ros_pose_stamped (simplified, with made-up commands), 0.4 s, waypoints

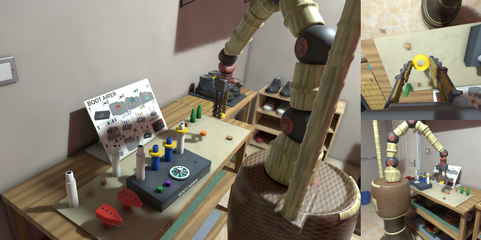R 453 -296 179, 0 -1 -100, 3 100 -1, 50. Camera -85 816 741, 51 -73 -45, -80 -60 6
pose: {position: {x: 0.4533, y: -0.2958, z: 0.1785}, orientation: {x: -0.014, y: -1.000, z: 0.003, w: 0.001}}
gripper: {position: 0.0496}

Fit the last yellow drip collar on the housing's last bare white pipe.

pose: {position: {x: 0.4653, y: -0.1492, z: 0.2275}, orientation: {x: -0.014, y: -1.000, z: -0.003, w: 0.002}}
gripper: {position: 0.0404}
